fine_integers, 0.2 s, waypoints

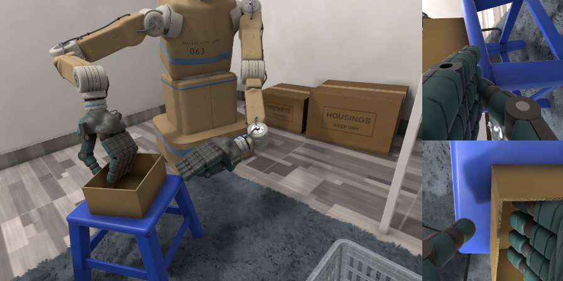R 592 -549 352, 22 -6 -97, 58 81 8, 44, tips 0 -37 180, 43 34 183, 14 34 183, -14 34 183, -43 34 183. L 632 -302 276, -5 -96 -28, 2 28 -96, 0, tips 0 -15 179, 43 -26 197, 14 -26 197, -14 -26 197, -43 -26 197. Camera 1331 -534 739, -83 37 -43, 43 90 -7
59184,-54880,35161,9025,27691,99,4437,0,-3662,18001,4273,3355,18340,1424,3355,18340,-1424,3355,18340,-4273,3355,18340,63208,-30157,27613,-744,-24942,18619,0,0,-1456,17924,4273,-2603,19724,1425,-2607,19724,-1424,-2611,19725,-4273,-2597,19723

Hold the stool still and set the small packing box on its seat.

59200,-54927,35266,9025,27692,98,4458,0,-3662,17980,4273,3318,18327,1424,3318,18327,-1424,3318,18327,-4273,3318,18327,63133,-30075,27335,-703,-24983,18507,0,0,-4078,15946,4273,-1331,19526,1424,-1819,19628,-1424,-1831,19629,-4273,-1426,19525
